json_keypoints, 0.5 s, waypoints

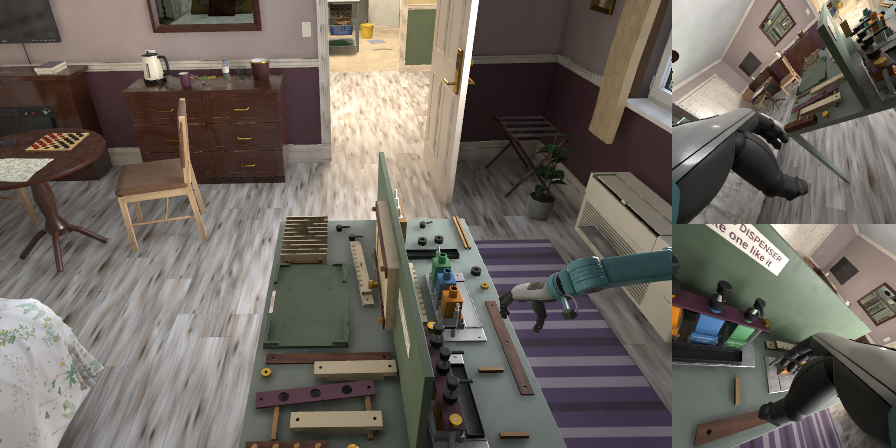R 484 -320 212, 1 -4 -100, 100 0 1, 64, tips 15 7 125, 21 86 126, 5 86 126. L 411 326 238, 20 -5 -98, -95 25 -21, 60, tips 15 -9 125, 21 -84 125, 4 -85 125. Base. Camera 273 620 1050, 56 -63 -54, -76 -65 -2
{"right": {"points": [482.1, -315.2, 331.6, 441.7, -320.4, 211.2, 525.8, -320.1, 212.3], "thumb": [15.4, 7.1, 124.6], "index": [21.1, 86.2, 125.6], "middle": [4.5, 86.2, 125.5]}, "left": {"points": [386.7, 331.9, 355.9, 372.6, 336.1, 230.2, 448.7, 315.7, 246.8], "thumb": [14.7, -8.9, 124.8], "index": [21.5, -84.0, 125.4], "middle": [3.8, -84.6, 125.0]}, "base": [0.0, 0.0, 0.000]}

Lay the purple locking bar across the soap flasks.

{"right": {"points": [483.1, -315.7, 331.0, 442.5, -321.0, 210.7, 526.5, -320.7, 211.6], "thumb": [15.6, 7.5, 124.6], "index": [21.1, 86.4, 125.6], "middle": [4.6, 86.4, 125.5]}, "left": {"points": [387.4, 331.7, 355.7, 373.5, 335.8, 230.0, 449.3, 315.5, 246.5], "thumb": [14.8, -9.0, 124.9], "index": [21.4, -84.2, 125.4], "middle": [3.7, -84.7, 124.9]}, "base": [93.3, 131.9, -0.246]}
